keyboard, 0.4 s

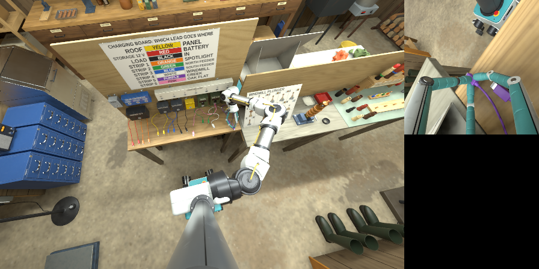R 261 1024 481, 16 81 -57, -23 59 78, 5, tips 0 -6 196, 10 4 198, -10 3 198. Base. Camera 1043, 0 93 37, 100 0 0

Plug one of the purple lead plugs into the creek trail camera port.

> d1 r9 z2 thumb 0 -2 1 index -2 1 -1 middle 2 1 -1
